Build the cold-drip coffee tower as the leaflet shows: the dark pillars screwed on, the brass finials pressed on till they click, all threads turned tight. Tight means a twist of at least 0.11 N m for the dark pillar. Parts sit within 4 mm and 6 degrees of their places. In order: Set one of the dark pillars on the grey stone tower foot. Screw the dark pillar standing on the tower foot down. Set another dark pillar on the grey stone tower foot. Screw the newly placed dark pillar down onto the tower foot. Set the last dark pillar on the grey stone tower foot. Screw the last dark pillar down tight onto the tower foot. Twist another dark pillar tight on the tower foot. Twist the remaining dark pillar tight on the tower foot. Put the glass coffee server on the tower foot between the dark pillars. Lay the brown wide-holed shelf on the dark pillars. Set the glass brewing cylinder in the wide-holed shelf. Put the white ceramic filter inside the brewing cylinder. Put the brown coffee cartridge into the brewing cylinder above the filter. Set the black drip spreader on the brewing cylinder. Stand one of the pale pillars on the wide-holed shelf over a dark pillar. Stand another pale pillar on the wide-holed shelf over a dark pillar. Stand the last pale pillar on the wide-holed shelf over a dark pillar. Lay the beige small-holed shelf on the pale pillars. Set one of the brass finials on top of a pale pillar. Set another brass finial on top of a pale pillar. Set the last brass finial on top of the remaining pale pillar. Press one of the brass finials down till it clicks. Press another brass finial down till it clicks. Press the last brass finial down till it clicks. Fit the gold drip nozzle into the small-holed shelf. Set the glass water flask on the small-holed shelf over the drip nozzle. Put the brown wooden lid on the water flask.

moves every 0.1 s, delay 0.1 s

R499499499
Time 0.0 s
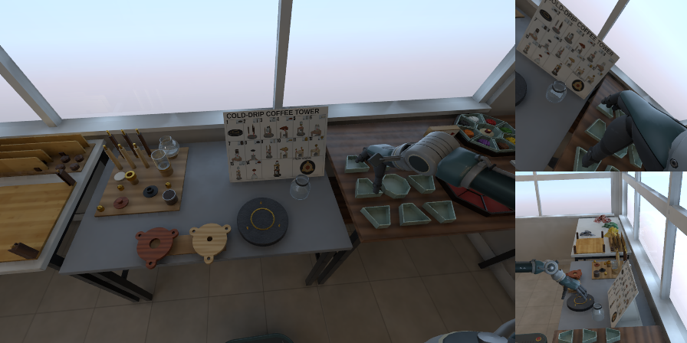C551 R584633357501600500488500599096t515488623i521606624m504606625r487607622l472604602e621566260 E493551

B501502502
B505507506
B510514511
B516521517
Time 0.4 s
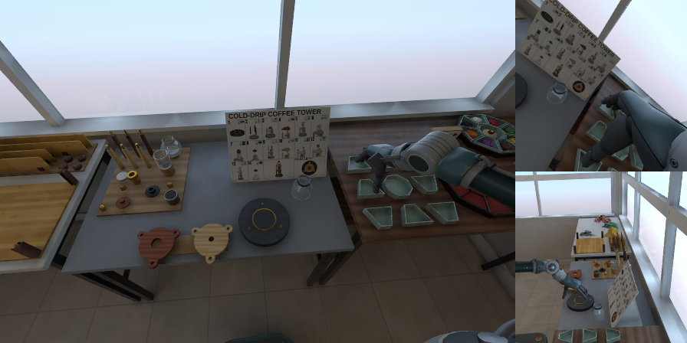C551 R583633357501600500488500599096t515488623i521606624m504606625r487607622l472604602e621566260 E493551

B521528523
B525534529
B529539533
B532544537
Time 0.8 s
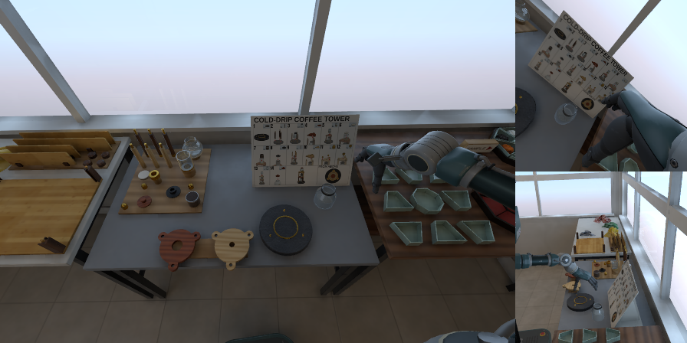C551 R583633357501600500488500599096t515488623i521606624m504606625r487607622l472604602e620566260 E493551

B535549541
B537553544
B539556547
B541558548
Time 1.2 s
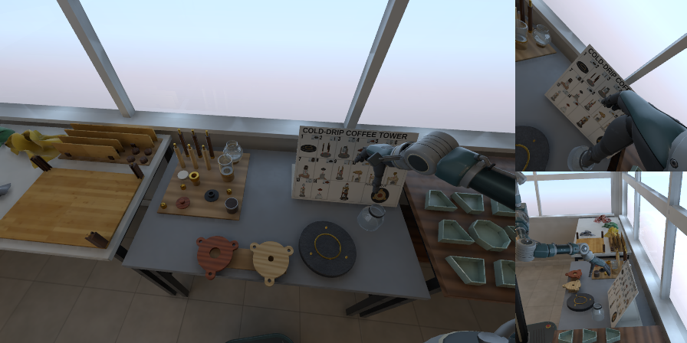C551 R583633357501600500488500599096t515488623i521606624m504606625r487607622l472604602e624566256 E493551

B541559549
B542559549
B541559549
B541558548
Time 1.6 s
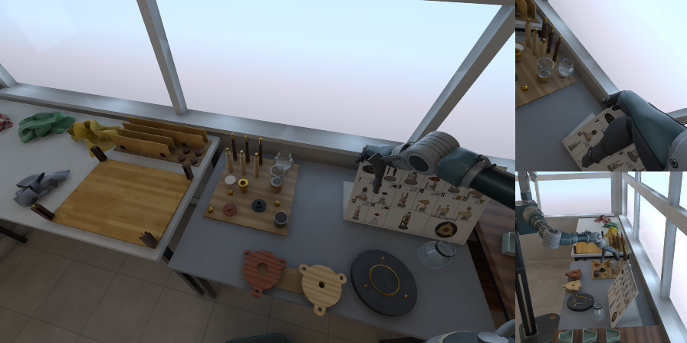C551 R584633357501600500488500599096t515488623i521606624m504606625r487607622l472604602e625566255 E493551

B539555546
R499499498 B537552543
B534548540
B531544536
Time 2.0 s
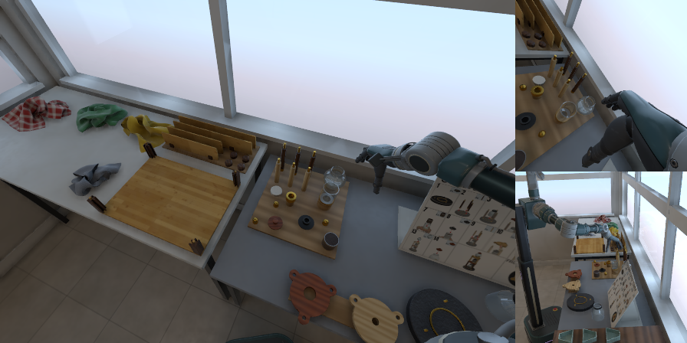C551 R584633356501600500488500599096t515488623i521606624m504606625r487607622l472604602e625565256 E493551

B527538532
B523532527
B519526522
B515519517
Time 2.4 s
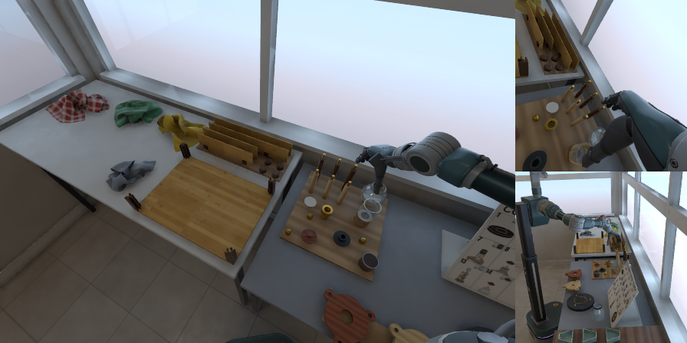C551 R584633356501600500488500599096t515488623i521606624m504606625r487607622l472604602e624565257 E493551

B510512511
B505506505
hold
hold
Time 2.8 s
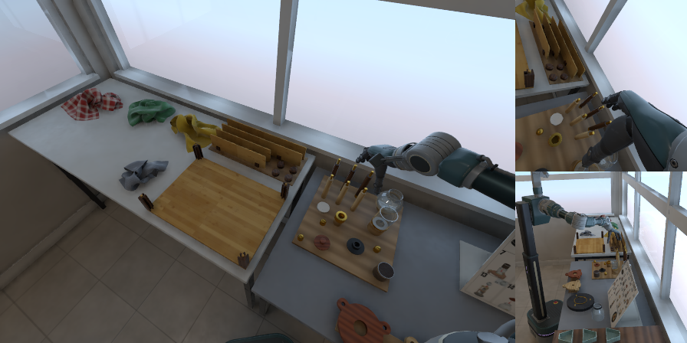C551 R585633356501600500488500599096t515488623i521606624m504606625r487607622l472604602e621565259 E493551

hold
hold
hold
hold
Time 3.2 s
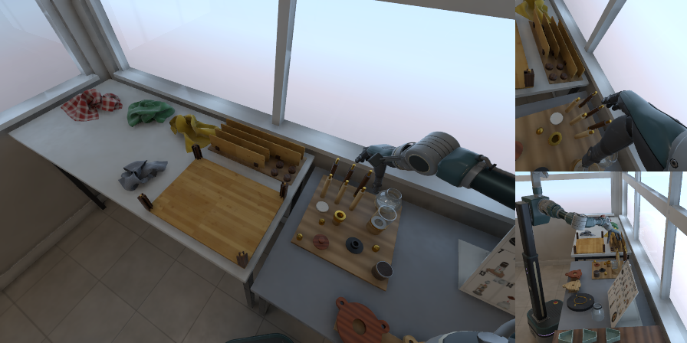C551 R584633357501600500488500599096t515488623i521606624m504606625r487607622l472604602e621566260 E493551

hold
hold
hold
R499498501
R499495507502499499500
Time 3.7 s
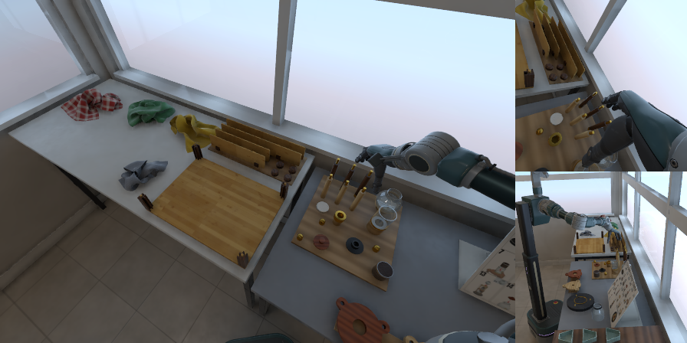C551 R584633357501600500488500599096t515488623i521606624m504606625r487607622l472604602e621566260 E493551

R499491516504499498500
R500487524505498496500e493521510
R501483531506498496500e489530513
R505482533507500496500e485535515
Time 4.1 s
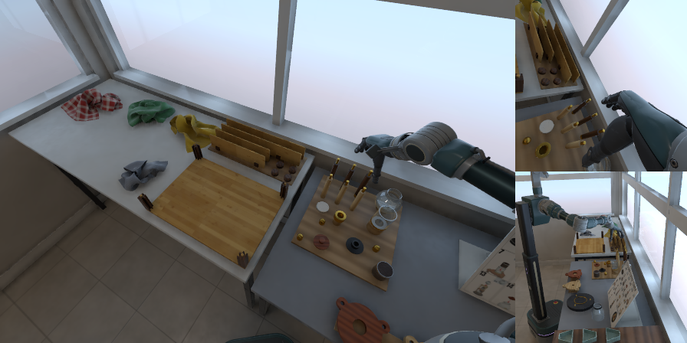C551 R585628367505600507485494599096t515488623i521606624m504606625r487607622l472604602e618574264 E493551

R511482533507501496500e482536515
R516486528505503497500e478539515
R519493522502504499500e475540515
R521503514500505500500e472540513
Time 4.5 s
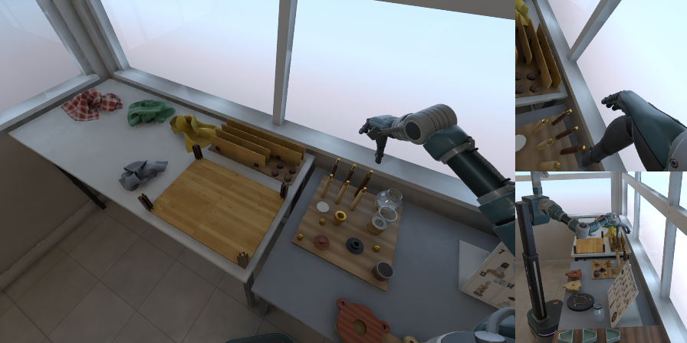C551 R590623379509599513488488599096t515488623i521606624m504606625r487607622l472604602e612586269 E493551

R522512506497505502500e471537511
R520520499495505503500e471533509
R515524494494504504500e472529507
R510525491494503504500e476523505
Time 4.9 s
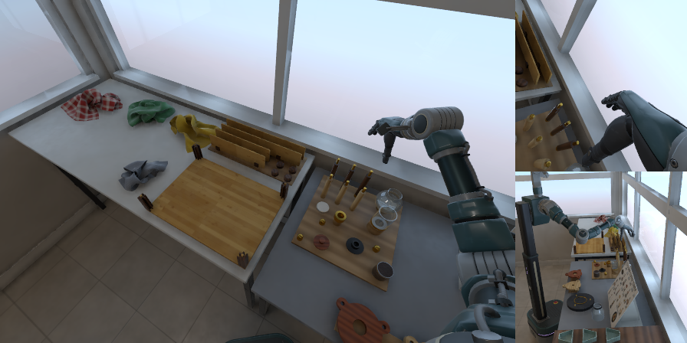C551 R599629381506600507495493600096t515488623i521606624m504606625r487607622l472604602e600601274 E493551

R506522490495502504500e481517504
R503516492496501503500e487511503
R501508495
hold
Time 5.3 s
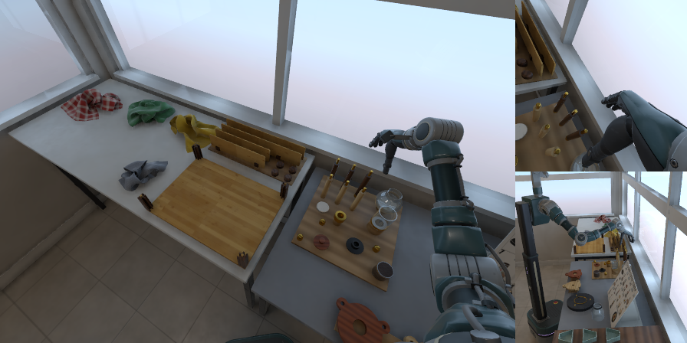C551 R602637378500600500498500600096t515488623i521606624m504606625r487607622l472604602e592609275 E493551

R499498499
hold
hold
hold
hold
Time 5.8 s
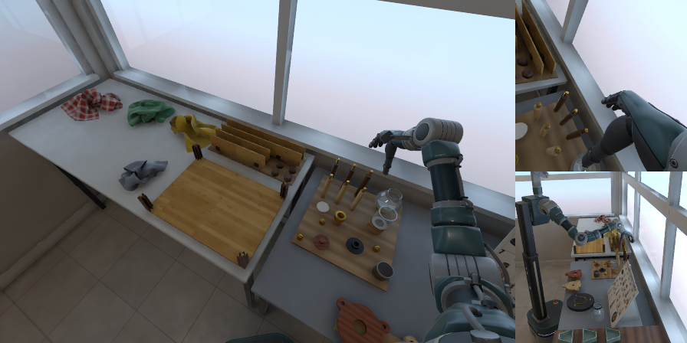C551 R602637378500600500498500600096t515488623i521606624m504606625r487607622l472604602e592609275 E493551

R498498498
hold
R499498498
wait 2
E498500
E483501
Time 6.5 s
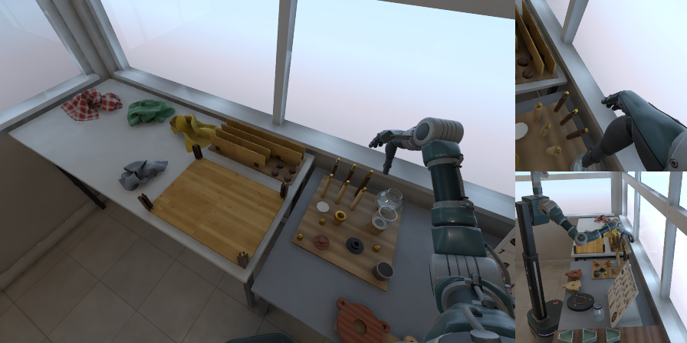C551 R602637377500600500498500600096t515488623i521606624m504606625r487607622l472604602e592609275 E493551

E455502
E420503
E389503
E368504
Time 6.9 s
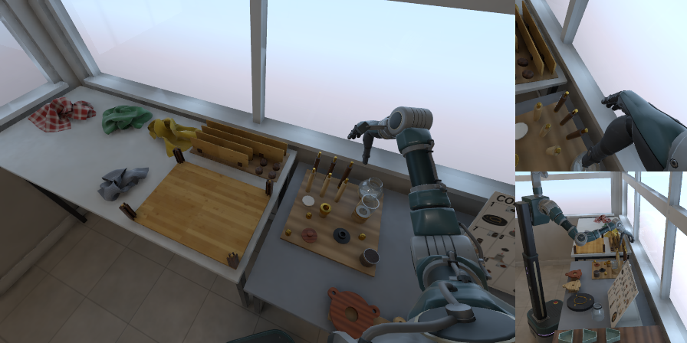C552 R570637395500600500478500598096t515488623i521606624m504606625r487607622l472604602e581609292 E481551

E362504
E372504
E396504
R500499498 E431503
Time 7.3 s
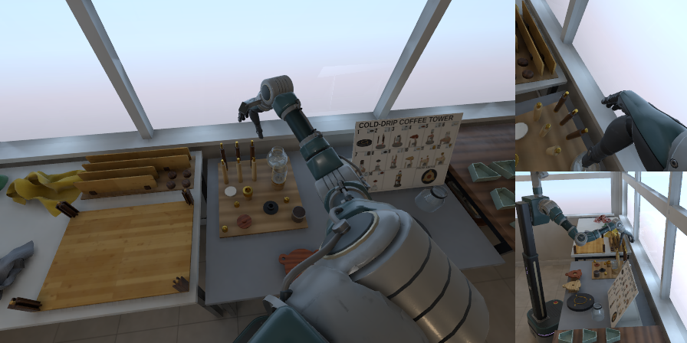C552 R483636409500600500434500575096t515488623i521606624m504606625r487607622l472604602e542609324 E452552

hold
hold
hold
hold
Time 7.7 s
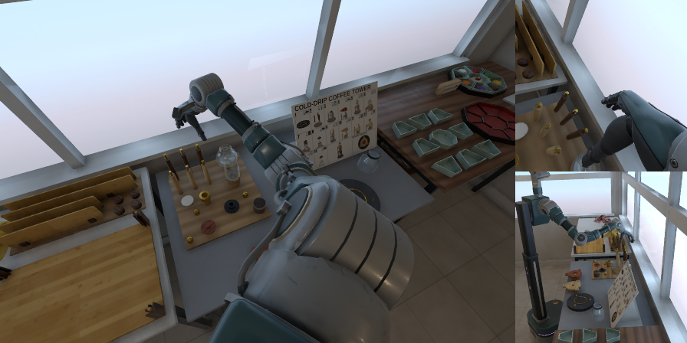C553 R443636400500600500418500557096t515488623i521606624m504606625r487607622l472604602e520609332 E439553

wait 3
Rm500497500
Ri498500500m500480498r500487501l500497502
Ri496500500m500453483r500460494l502476507
Ri495500500m502444459r502439468l506444494
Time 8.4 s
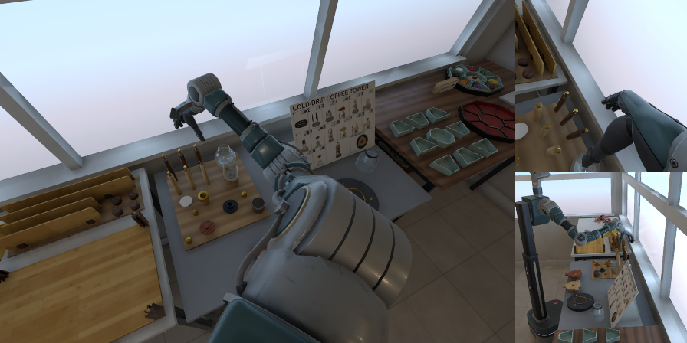C553 R442636400500600500418500557096t515488623i520606624m504594625r487599622l472603603e519609332 E439553

Rm502459454r503448451l507438465
Ri498500500m502483466r502474452l504460454
Rr501494473l502489463
Rr500500490l501500487
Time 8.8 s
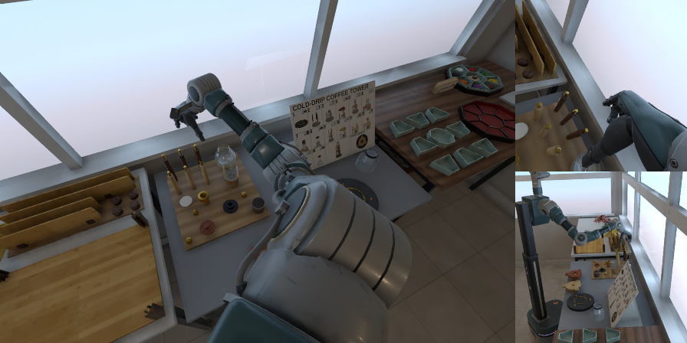C553 R442636400500600500418500557071t515488623i516604624m506544577r490540572l478537569e519609332 E439553

Rt500501500i499499500r500500497l501501494
R501495499t500506501i499493501
R501489500500501500500t500512501i500489501l500501498
R501495502t500515501i500486501
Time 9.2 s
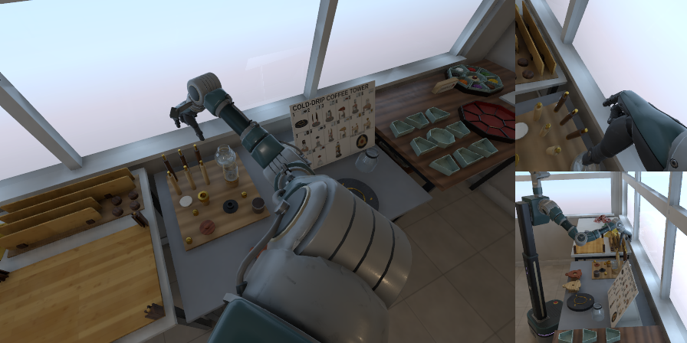C553 R442634400500600500418500557062t515494624i515598625m506543575r490540566l479539560e519608332 E439553

R501509503501501499500t500513500i500487500
R501523503501501499500t500513500i500487500
R501529501501502500500t500514500i500488500
R501527499t500505500i500497500m500500499
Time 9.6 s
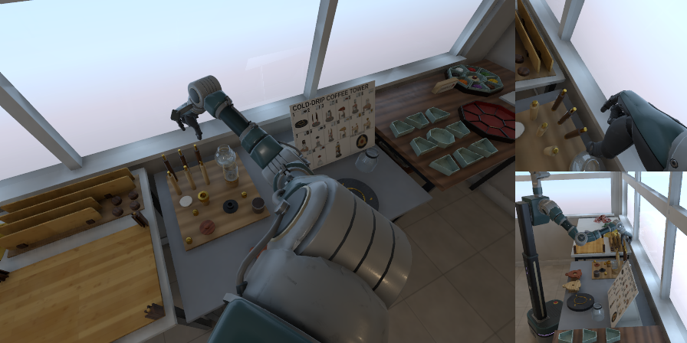C553 R442642402501600501419500559037t515511624i515582625m506543575r490540566l479539560e519610331 E439553

R501520498t501519498i502483498m500500498r500500498l500500498
R500510498t500501500i500497500m500500499r500501500l500500499
R501504498t500502500i500497500l501500500
Rt499497501m500500501r500500501l500500501
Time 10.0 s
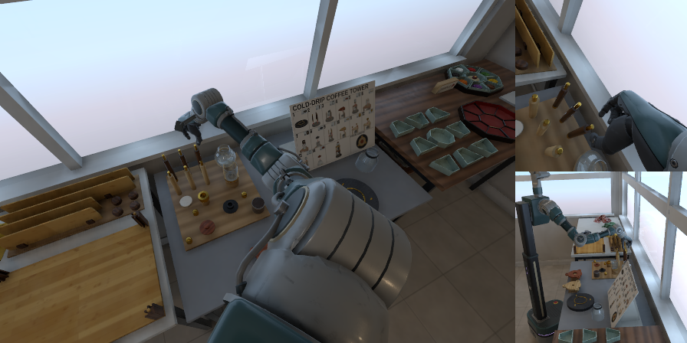C553 R442648402501600501419500559023t516520624i516573625m506543573r490540565l478539559e518611329 E439553

hold
hold
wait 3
R500505499t500506500i499497500
R499513499t500507500i499496501
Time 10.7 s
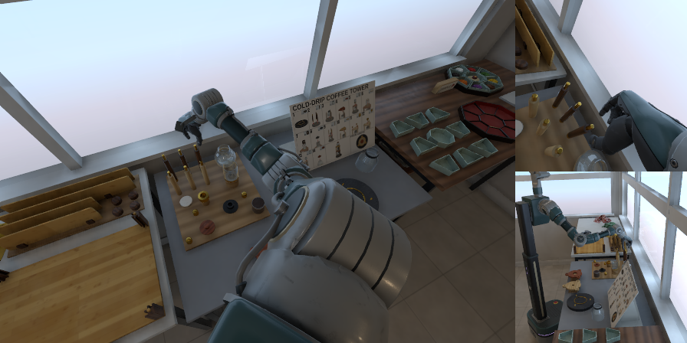C553 R442648402500600501419500559026t515519625i515575625m506543574r490540566l478539560e519611329 E439553

R499523498i500496500
R500527498t500505500i500495500
R501525498t500505500i500493500
R501518498t500505500i500495500
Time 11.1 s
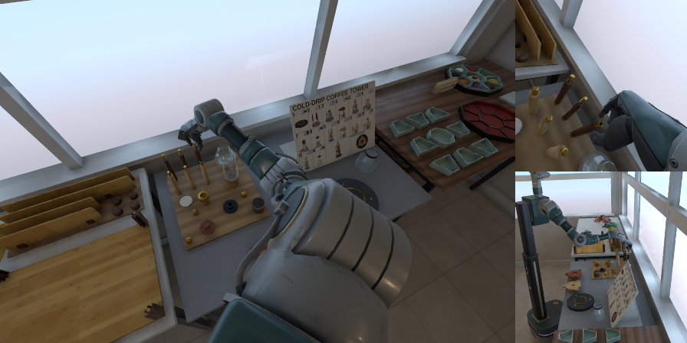C553 R442658402501600501419500559016t515526625i515570625m506543574r490540566l478539560e517613328 E439553

R500508498t500505500i500494500
R500502498t500505500i500494500
Rt500505500i500494500
Rt500503500
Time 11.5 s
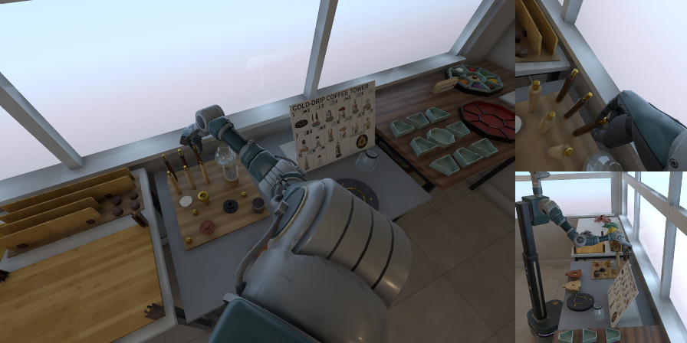C553 R442662402501600501419500559007t515532625i515564626m506543574r490540566l478539560e517614327 E439553

Rt500506498i501494498m500500499l501500499
Rt501511496i502489496m500500497r500500497l501500497
Rt501515495i502485495
Rt501515495i502486495m500500497r500500497
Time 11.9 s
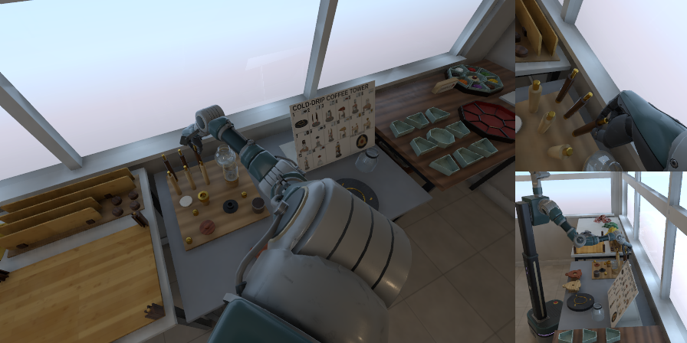C553 R442662402501600501419500559006t515532625i515562625m506544573r490540565l479539558e517614327 E439553

Rt501515495m500500497r500500497l501501497
Rm500500497
Rm500500497r500500497
Rm500500497r500500497l500500498
R501497499
